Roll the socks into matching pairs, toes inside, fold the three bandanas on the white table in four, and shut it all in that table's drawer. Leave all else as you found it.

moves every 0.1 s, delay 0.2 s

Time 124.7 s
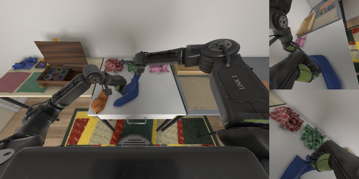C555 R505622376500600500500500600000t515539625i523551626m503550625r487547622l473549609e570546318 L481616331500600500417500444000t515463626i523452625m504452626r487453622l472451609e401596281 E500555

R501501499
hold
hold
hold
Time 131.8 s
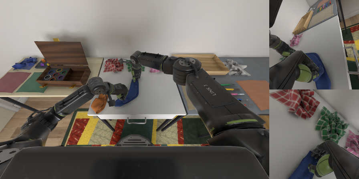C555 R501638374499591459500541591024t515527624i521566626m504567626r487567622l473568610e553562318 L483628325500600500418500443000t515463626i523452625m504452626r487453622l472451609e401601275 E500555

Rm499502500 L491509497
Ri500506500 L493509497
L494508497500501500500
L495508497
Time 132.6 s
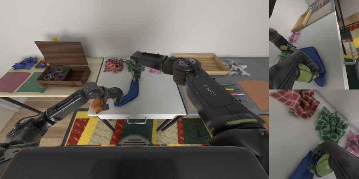C555 R501638374499591459500541591024t515527624i521566625m504566625r487567622l473568610e553562318 L476635323500600500417500444000t515463626i523452625m504452626r487453622l472451609e395600268 E500555

hold
Ri501505502 L501501500
hold
Rm501502501 L500504499
L500507498
L499508498
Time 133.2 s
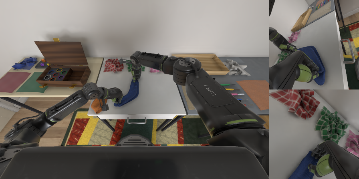C555 R501638374499591459500541591024t515527624i521566626m504566625r487567622l473568610e553562318 L475635323500600500417500444000t515463626i523452625m504452626r487453622l472451609e394599267 E500555

Ri500506501 L498508499
L498509499
L499508499
Rm499502501 L500505499
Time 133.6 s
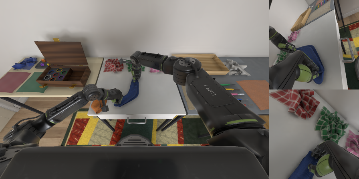C555 R501638374499591459500541591024t515527624i521566626m505566625r487567622l473568610e553562318 L475638322500600500417500444000t515463626i523452625m504452626r487453622l472451609e394600266 E500555

hold
hold
R499505497500498499500 L501503497499497500500
R497506497501496499500 L503504494499495500500
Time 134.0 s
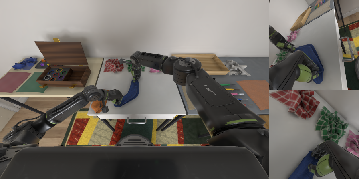C555 R501638374499591459500541591025t515527624i521566626m504567626r487567622l473568610e553562318 L474640322500600501417500444000t515463626i523452625m504452626r487453622l472451609e394600265 E500555

R495506496502494499500 L505504492499495500500
R494506495502493500500 L505504492499494501500
R494506495501493500500 L506505492499494501500
R493506494502493500500 L507505491499493500500
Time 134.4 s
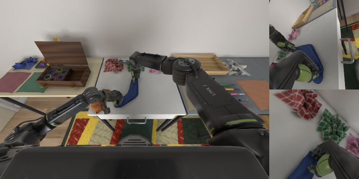C555 R499638374503592462495538592024t515527624i521566625m504566625r487567622l473568610e552562318 L475640321500600500421500439000t515463626i523452625m504452626r487453622l472451609e394601264 E500555

R491506493502492500500m501502500 L509505489499492500500
R491506493502491500500 L509505488500491500500
R490506492503490501500i500507500 L510505488500490500500
R489506491503489501500i501508501m500502501 L509505488499490500500
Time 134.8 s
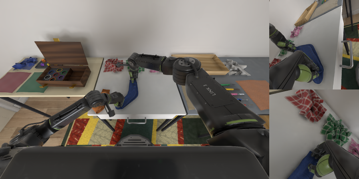C555 R496638373507594466485535592024t515527624i521565625m504566625r487567622l473568610e552561318 L478640318500600500428500430000t515463626i523452625m504452626r487453622l472451609e396604262 E500555

R489506491503489501500e501497500 L510505488499490500500
R489506490503490501500 L510505488499490501500
R490506489502490501500 L510505488499490501500
R491506489502491501500m500502501 L509505488499491500500
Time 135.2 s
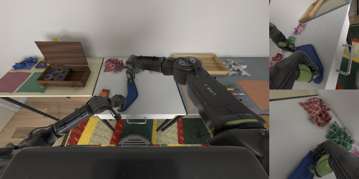C555 R491639370510596473470529591025t515527624i521567625m504566625r487567622l473568610e553561318 L482640314500600500439500421000t515463626i523452625m504452626r487453622l472451609e401610259 E500555

R491507489502491501500 L509505489499492500500
R492507488502492501500 L508505490499492500500
R493507489501493501500 L507505490499492500500
R494507490501493501500i501506502 L506505491500493500500
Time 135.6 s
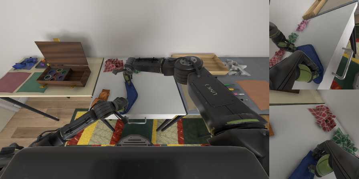C555 R487639367512597478458524587025t515527624i521567625m504567625r487567622l473568610e554560319 L486640310500600500450500414000t515463626i523452625m504452626r487453622l472451609e407614257 E500555

R494507490501494501500i501505502 L506505492500494500500
R495507490500495501500 L505505493499495500500
L503505495
R500507495i500505501
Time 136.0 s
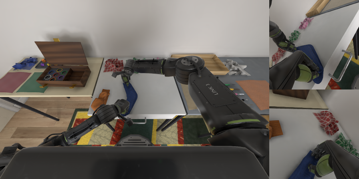C555 R484639365511598483450521584025t515527624i521567626m504567625r487567622l473568610e555560319 L488640307500600500458500409000t515463626i523452625m504452626r487453622l472451609e412618254 E500555

R501507496499499499500m499501501
Ri500504501
R501505496 L501505498499500501500t502478492r500499500
R502496496500499500500i501504501 L500504497495500503500t502488495i498501499m500498499r499492501l498493501
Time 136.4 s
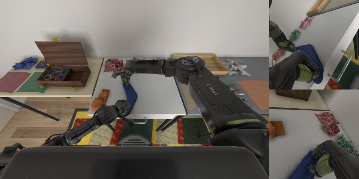C555 R484639364511598483448520583025t515527624i521567626m504567626r487567622l473568610e555560319 L488640306500600500460500408000t515463625i523452625m504452626r487453622l472451609e413619254 E500555

R503485497501498501500 L500503497490500504500t501506499i499485502m500486501r499481501l498483502
R504478498503498502500i501501500e513481502 L500503497488500505500t500519499i500476501m500476500r499470502l499476501
R505477497504497503500i500497499m501499499 L499502497487500506500t501522499i499473499m500478500r500480500l502477499
R509482496504495504500i499496499 L498502496488500506500i499474498m500482499r501491498l502486498
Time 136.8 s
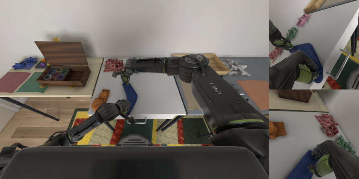C555 R485634363511598484446519582027t515527624i522571627m503568626r487567622l473568610e558558318 L488639305496600491460490409003t515464624i521448626m504446625r486441623l470440611e415619256 E500555

R513486495505493505500i499496499 L499502497490500505500t500506500i499478499m500482500r501493498l502493499
R520488493507491506500 L499502497493500504500i499483499m500484500r501494498
R527489490508489508500 L499502496495500503500i500486500m500487500r501496500
R535490486508488509500 L498503495496500502500m500491501
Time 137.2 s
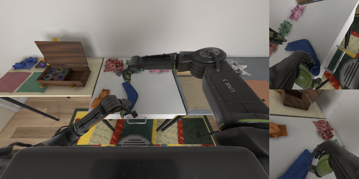C555 R489626362505600493439509578025t515527624i521567626m504567625r487567622l473568610e567552319 L487638304490597476461474412045t515484624i520424623m504424623r487424621l473421609e421619263 E500555

R540491484508487509500e558495479 L498504495i500493502m501494502r500501501e498498501
R543494483508486509500e556496474 L498504495500500500500m501497503e496498499
R543496482508486509500e552496471 L498504494501500500500i501497502m501499503e495499497
R539500482507486510500e543491472 L498505494501500500500i501499502m500501502e498499498
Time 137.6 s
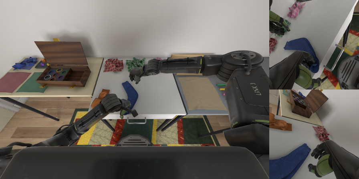C555 R503622357492600505425491566024t515527624i521566625m504567625r487567622l473568610e589551313 L486638302488596474461471412052t515483625i520417624m504416624r488422622l473421610e421619264 E500555

R533502483506487510500 L498505494502500499500i501501502m500502502e494500493
R523503488504491508500e519487484 L497505494502500499500i501503501m500503501e494500491
R514502493502494505500 L497506495501500499500i501504501m500504501
R510503494501495503500 L497506496501500499500i500504500m500504500
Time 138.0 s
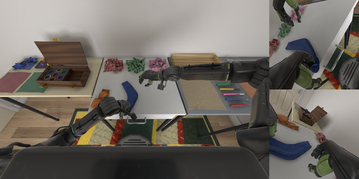C555 R519621350476596512416473548024t515527624i521566625m504567625r487567622l473568610e607548301 L486637301490597479461477411051t515483625i521416626m504417626r488422622l473421610e418619262 E500555

R510503494501495503500 L498505496501500500500i500504500m500504500
R511503493502495504500 L498505496501500500500i500503500
R515504491503493505500 L498506495505500498500i500503500m500502500
R519505488503490507500 L497507495509500496500i500502500
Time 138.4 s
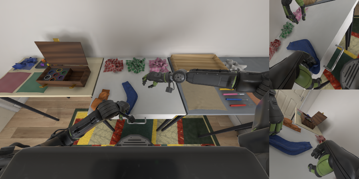C555 R523622348470595512415468542024t515527624i521566625m504567625r487567622l473568610e615555294 L486638300492598482460480410046t515483625i521421626m504422626r488422622l473421610e416619259 E500555

R520506487503490507500 L497508494512500494500i500502499m500501499
R519507488504491507500 L497508495514500494500
R516508490504492507500 L497508495514500494500
R514508491503493506500 L497508496514500493500m500499500
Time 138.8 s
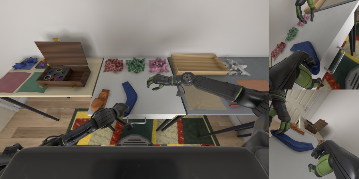C555 R531624343459591512414458529024t515527624i521566625m504567625r487567622l473568610e621569282 L485639300499600497460497409044t515483625i521424625m504424625r488422622l473421610e410618252 E500555

R508505495502495503500 L498508497514500493500
R503502498 L498508497513500494500
L498507498512500495500i499500500m499499501
L499507498511500495500
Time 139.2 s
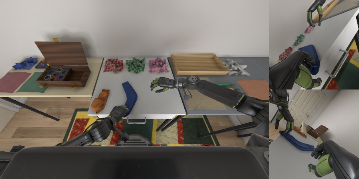C555 R536626341452587511415451520024t515527624i521566625m504567625r487567622l473568610e623575276 L485641300508598519460520410044t515483625i521424625m504424625r488422622l473421610e402614240 E500555

L499506499509500496500m499498501e494494486
L499506499506500497500i500499500
R499502500 L499505500504500498500m500498501
Lm501499501
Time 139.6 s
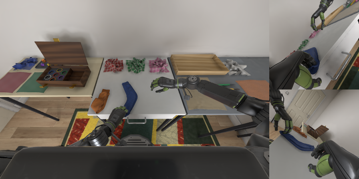C555 R536626341452587511415451520024t515527624i521566625m504567625r487567622l473568610e623575276 L485642300514593533462536415045t515483625i520424625m503423625r488422622l473421610e399611231 E500555

L499503500
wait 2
Li501500501
R499501500 Lm500501501
Li500501501
R499501501 Li500501500m500501500
hold
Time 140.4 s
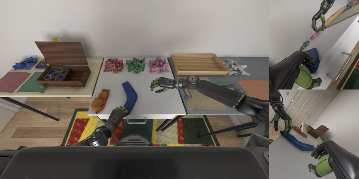C555 R536626341452587511415451520024t515527624i521566625m504567625r487567622l473568610e623575276 L485643300516592536462539416046t515483625i521422626m504422626r488422622l473421610e398611229 E500555

hold
Lm500501500
Lt500489500i500512500m500511500r500511500l500508500
L499502501t500488500i500513500m500512500r500512500l500510500
L498502502499499500500t500488500i500514500m500513500r500513500l500509499
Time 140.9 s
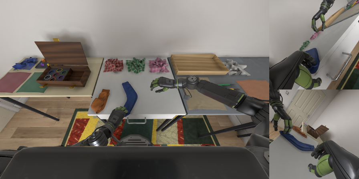C555 R536626341452587511415451520024t515527624i521566625m504567625r487567622l473568610e623575276 L485643300516592536462539416045t515483625i521423626m504423625r488422622l473421610e398611229 E500555

L498503502t500495500i500509499m500498499r500506500l500509499
L499504502t500496500i499507499r500505500l500505500
L500504502500500500500t500501500m500500499r500505500l500506500
L500504502t500496498i499507498m500506499l500505500
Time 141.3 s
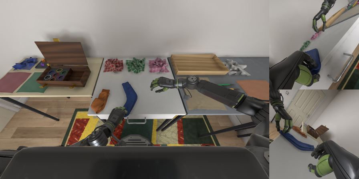C555 R536626341452587511415451520024t515527624i521566625m504567625r487567622l473568610e623575276 L485642301516592536463539416023t515471625i522434626m504430625r488436622l473434609e398611230 E500555

L500504502500500500500t500497499i500504499m500503500r500500499l500501500
L500503503t500497500i500502499m500504500
L500502503498500501500i500501500m500504501
L500502503496499501500
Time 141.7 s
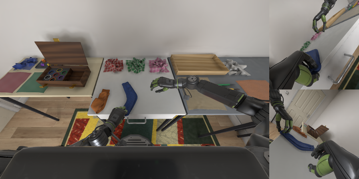C555 R536626341452587511415451520024t515527624i521566625m504567625r487567622l473568610e623575276 L486642301516591537463540416018t515468624i521438625m504432625r488440621l473438609e399611230 E500555

L500501504495499502500i500499500m500504500
L500501504493500504500t500496499i500502500m500501500r500504500l500503500
L500500503490500505500t501490497i500505499m500502499
L500500502487500506500t500499500i500499500m500501500l500503500
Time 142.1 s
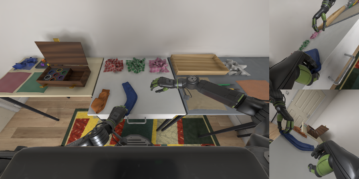C555 R536626341452587511415451520024t515527624i521566625m504567625r487567622l473568610e623575277 L486641303514594532463535414014t515467624i521439625m504437625r488438621l473437609e400612233 E500555

L500500502485500506500t500504501i500499500m500502500r500498500l500498500
L501500502484500507500m500502501l500497500
L501501502484500507500m500503501
L500501501487500506500i500499501
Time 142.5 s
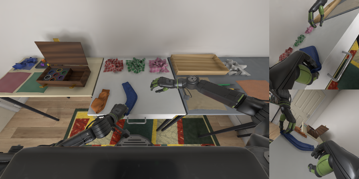C555 R536626341452587511415451520024t515527624i521566625m504567625r487567622l473568610e623575276 L486640303507599514461515409012t515465624i521439625m504438625r488441621l472439609e404615242 E500555

Lm500502500
hold
hold
L500502501495500503500t500495500i500505500m500506500r500504500l500505500
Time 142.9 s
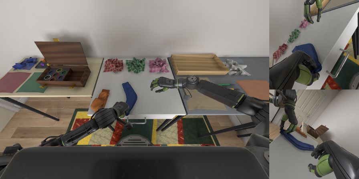C555 R536626341452587511415451520024t515527624i521566625m504567625r487567622l473568610e623575276 L486640303500600500460500408012t515467624i521440625m504440625r488439621l472437609e409618251 E500555

R499501499 L501502504490500505500
L501502505489500505500t500495500i500506500r500504500l500505500
L501502504491500504500t500495500i500505500m500506500r500504500l500505500
L501502502492500504500t500494500i500505500m500505500r500504500l500505500
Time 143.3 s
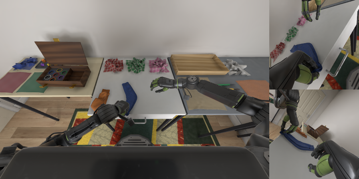C555 R536626341452587511415451520024t515527624i521566625m504567625r487567622l473568610e623575276 L487639304496600491460490409004t515464625i521444625m504445625r488442621l472441609e413618256 E500555

L500502501493500503500t500493499i500506499m500506499r500504500l500505500
Lt500497499i500506499m500506500r500505500l500506500
Lt500490497i500504499m501503499r500507500
Lt501482494i499507497m501504497
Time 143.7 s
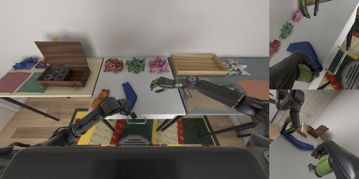C555 R536626341452587511415451520024t515527624i521566625m504567625r487567622l473568610e623575276 L487639305491598481460479411001t515465626i521448626m503449626r488447621l472447609e418619262 E500555

L499502499t502475492i499510496m501505497
Lt502475492m500506497
hold
Lt501476491
Li498512495
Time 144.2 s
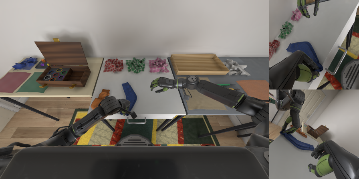C555 R536626341452587511415451520024t515527624i521566625m504567625r487567622l473568610e623575276 L487639305491598481460479411000t516463626i522448626m503450626r488453621l472451609e418619262 E500555

L499502499499500500500
L500500500497500501500
L500497502494500503500
L501495503493499503500
L502494503492499503500e512496521
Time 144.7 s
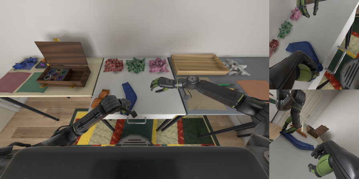C555 R536626341452587511415451520024t515527624i521566625m504567625r487567622l473568610e623575276 L487639305490597477461475412000t516462626i522447626m503450626r488453621l472451609e419619263 E500555

L502494503491500504500e510492526
L501495504490500505500e508488528
L502497506489500505500e508487528
L503498507488500505500e510487528
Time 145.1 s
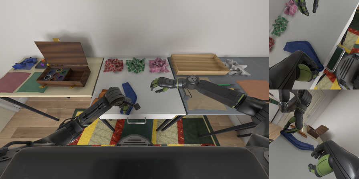C555 R536626340452587511415451520024t515527624i521566625m504567625r487567622l473568610e623575276 L488636306485592465463462415000t516462626i522447626m503450626r488453621l472451609e423617272 E500555

L503499507487500506500e508483530
L503500508487500506500e506479531
L503501509487500505500e506478529
L503502509487500505500e509481524
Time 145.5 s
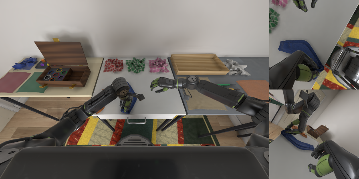C555 R536626340452587511415451520024t515527624i521566625m504567625r487567622l473568610e623575276 L489635308477583449467444424000t516462626i522447626m503450626r488453621l472451609e427611283 E500555

L504503510489500505500e512484520
L504504510490500504500e512487517
L503504508493500503500e509489513
L503503507496500502500e507490510
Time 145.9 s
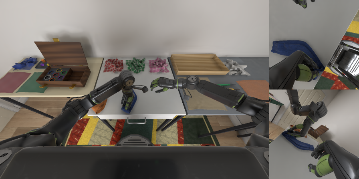C555 R536626340452587511415451520024t515527624i521566625m504567625r487567622l473568610e623575276 L490635312471570435472428436000t516462626i522447626m503450626r488453621l472451609e430603294 E500555

L503503507e504491508
L502503506e502492507
hold
hold
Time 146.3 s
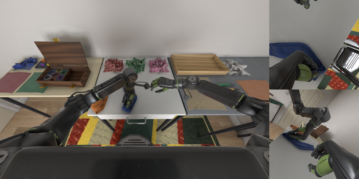C555 R536626340452587511415451520024t515527624i521566625m504567625r487567622l473568610e623575276 L492636315469565431474424441000t516462626i522447626m503450626r488453621l472451609e433599298 E500555

L499501499
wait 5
L498501499
hold
hold
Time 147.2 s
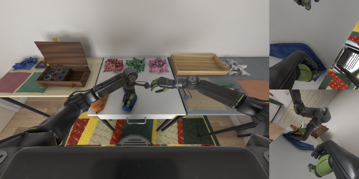C555 R536626340452587511415451520024t515527624i521566625m504567625r487567622l473568610e623575276 L492636316469565431474424440000t516462626i522447626m503450626r488453621l472451609e433598299 E500555

hold
L500499499505500497500t501480493i498511496m501504497r500498500l500499500e491496502
L500499498511499495500t500493497i499501499m501496499r500492501l499493501e481492502
L499499499515499494500t500507499i499490500m501489500r499480502l499482501e477490501
L499499500516500493500t500512499i500487499m501485500r500485500l500482500e477490499
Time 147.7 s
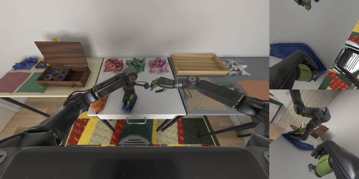C555 R536626340452587511415451520024t515527624i521566625m504567625r487567622l473568610e623575276 L492636316470568433472426438000t516462626i522447626m503450626r488453621l472451609e432598299 E500555

L499500500515500492500t500514500i500486499m501486500l501487499
L500499500515500492500t499509500i500492500m500492500r500494499
L500499500516500493500t500503500i500498500
L499499499516500493500l501499500
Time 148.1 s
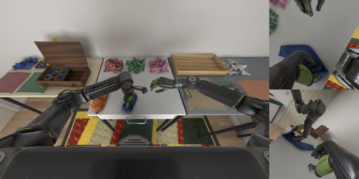C555 R536626340452587511415451520024t515527624i521566625m504567625r487567622l473568610e623575276 L492636317478584450466445423021t515471625i521435626m504435625r487436622l472432610e422595298 E500555

L499499499516500493500r500499500
L499500499516500493500
L499500499516500493500
L498501498516500493500
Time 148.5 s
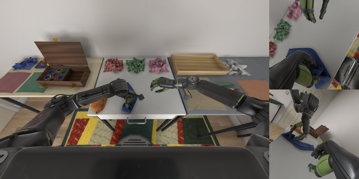C555 R536626340452587511415451520024t515527624i521566625m504567625r487567622l473568610e623575276 L493636318488595471462469413027t515474625i521433626m504432625r487432622l472430609e415596293 E500555

L498502497516500493500
L498503496516500493500
L498503496515500493500
L498503496515500493500
